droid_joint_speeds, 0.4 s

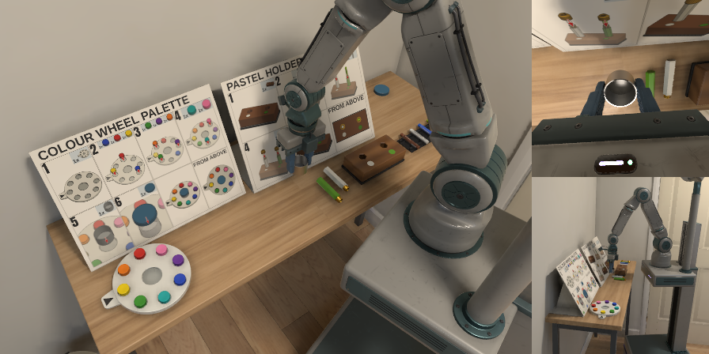R joints -9 24 -6 132 6 25 16, 425 21 96, 0 0 -100, -31 -95 0, 42. Torso joints 580. Base. Camera -2 668 893, 43 -52 -74, -77 -64 0

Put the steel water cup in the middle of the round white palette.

[-0.55, 0.14, 0.00, -0.30, 0.00, 0.15, 0.56, 0.70, 0.000, 0.000, 0.000, 0.000]
